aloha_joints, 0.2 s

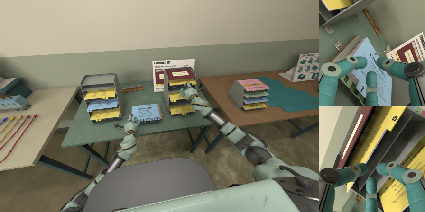R joints 31 38 -36 95 2 -44 -111, 698 -302 236, 98 0 -21, -21 0 -98, 18, tips 0 -17 146, 14 9 147, -15 8 147. L joints 11 13 -40 99 -29 -55 -102, 578 103 112, 97 0 -25, 25 1 97, 18, tips 0 17 147, 15 -9 146, -15 -9 147. Torso joints 484. Base. Head -9 47. Camera 104 -14 719, 67 -11 -73, -16 -99 0
[0.190, 0.232, -0.694, 1.730, -0.504, -0.954, -1.784, 0.13, 0.000, 0.017, 0.147, 0.015, -0.009, 0.146, -0.015, -0.009, 0.147, 0.539, 0.660, -0.631, 1.650, 0.042, -0.762, -1.942, 0.12, 0.000, -0.017, 0.146, 0.014, 0.009, 0.147, -0.015, 0.008, 0.147, 0.484, 0.000, 0.000, 0.000, -0.161, 0.820]

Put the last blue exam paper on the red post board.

[0.217, 0.379, -0.646, 1.773, -0.411, -0.892, -1.792, 0.13, 0.000, 0.017, 0.147, 0.015, -0.009, 0.147, -0.015, -0.009, 0.146, 0.538, 0.660, -0.630, 1.651, 0.042, -0.762, -1.942, 0.12, 0.000, -0.017, 0.146, 0.014, 0.009, 0.147, -0.015, 0.009, 0.147, 0.484, 0.000, 0.000, 0.000, -0.161, 0.820]
